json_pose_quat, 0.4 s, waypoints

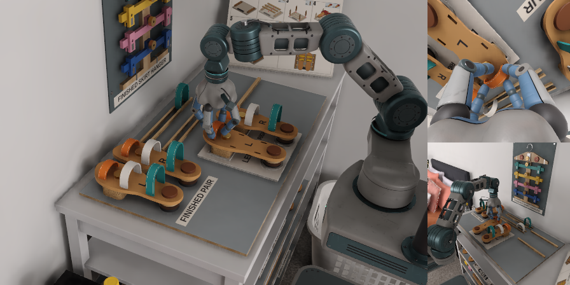R 527 36 91, -1 -8 -100, 100 7 -1, 35, tips 0 -26 157, 23 0 162, 0 27 158, -45 0 157. Base. Camera 37 1078 876, 34 -73 -59, -88 -47 6
{"arm": {"position": [0.527, 0.036, 0.091], "rotation": [0.025, 0.682, 0.730, -0.033], "gripper": 0.035, "thumb": [0.000, -0.026, 0.157], "index": [0.023, 0.000, 0.162], "middle": [0.000, 0.027, 0.158], "ring": [-0.045, 0.000, 0.157]}, "base": [0.000, 0.000, 0.000]}

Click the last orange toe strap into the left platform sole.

{"arm": {"position": [0.527, 0.036, 0.087], "rotation": [0.023, 0.682, 0.731, -0.033], "gripper": 0.034, "thumb": [0.000, -0.027, 0.158], "index": [0.015, 0.000, 0.159], "middle": [0.000, 0.028, 0.158], "ring": [-0.043, 0.000, 0.158]}}
